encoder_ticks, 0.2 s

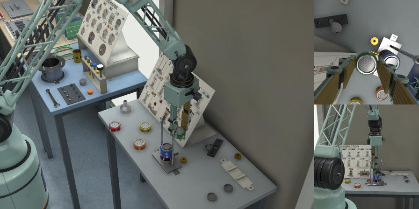R joints 18 33 112 2 34 -124, 693 -211 997, 0 1 -100, -97 -26 -1, 55. Torso joints 152. Camera 6 -1200 2047, 40 68 -61, 86 -51 0
2254,2426,3327,2065,2439,632,55,152

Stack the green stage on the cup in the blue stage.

2272,2411,3375,2047,2406,630,49,152
